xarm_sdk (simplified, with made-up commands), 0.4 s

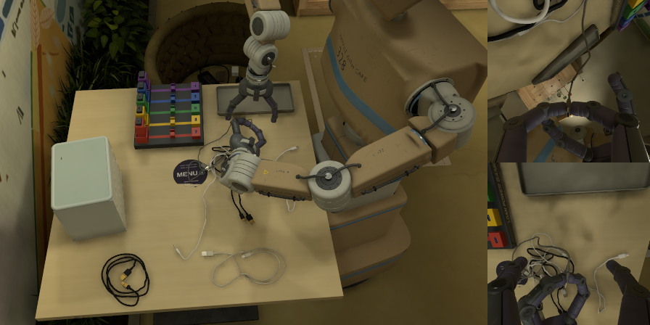R 359 -72 113, 8 4 -100, -94 34 -6, 115, tips 0 -68 147, 0 63 148. L 367 -56 104, -49 -84 -26, 65 -54 54, 1, tips 0 8 129, 0 -9 130. Base. Camera 685 730 1124, -20 -53 -82, -94 34 1
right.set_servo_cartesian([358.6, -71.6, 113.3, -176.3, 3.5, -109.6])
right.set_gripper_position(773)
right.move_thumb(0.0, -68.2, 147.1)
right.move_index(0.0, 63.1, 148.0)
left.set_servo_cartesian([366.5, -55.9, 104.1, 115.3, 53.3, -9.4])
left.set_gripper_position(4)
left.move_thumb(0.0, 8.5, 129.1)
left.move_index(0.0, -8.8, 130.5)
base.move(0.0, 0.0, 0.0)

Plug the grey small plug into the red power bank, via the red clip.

right.set_servo_cartesian([358.5, -71.6, 113.4, -176.4, 3.6, -109.6])
right.set_gripper_position(187)
right.move_thumb(0.0, -25.1, 149.5)
right.move_index(0.0, 17.8, 146.4)
left.set_servo_cartesian([366.5, -55.8, 104.1, 115.4, 53.3, -9.3])
left.set_gripper_position(0)
left.move_thumb(0.0, -11.9, 111.7)
left.move_index(0.0, 23.3, 99.4)
base.move(0.0, -0.1, 0.0)
